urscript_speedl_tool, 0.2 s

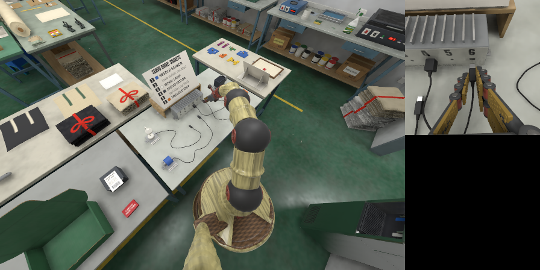R 28 917 869, -45 80 41, 68 0 73, 15. Base. Camera 990, 0 87 49, 100 0 0

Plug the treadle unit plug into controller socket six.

speedl(in_tool([-0.001, 0.002, 0.002, 0.00, 0.00, 0.00]), a=5)
rq_move(255)
set_base([0.000, 0.000, 0.00])
